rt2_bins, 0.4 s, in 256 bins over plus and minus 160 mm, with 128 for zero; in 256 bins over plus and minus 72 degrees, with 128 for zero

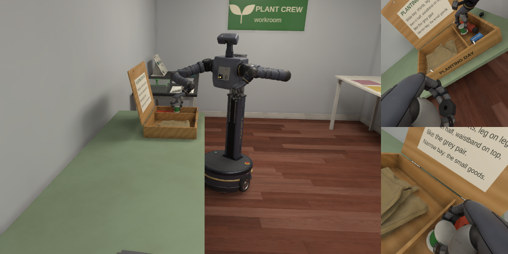R 602 -109 909, 27 13 -95, 83 -53 16, 33, tips 15 23 125, 23 70 125, 6 71 125, -10 43 56, -22 42 51. L 441 351 1042, 0 0 -100, -71 70 0, 26, tips 15 -26 124, 23 -66 125, 6 -67 125, -10 -43 56, -22 -42 51. Base. Camera 2333 1562 1588, -71 -62 -33, -66 75 2

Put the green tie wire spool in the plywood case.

0 128 129 106 127 133 127 206 128 128 128 128 128 128 128 128 128 128 128 128 128 128 128 128 128 128 128 128 128 227 129 128 127 128 128 128 128 128 128 128 128 128 128 128 128 128 128 128
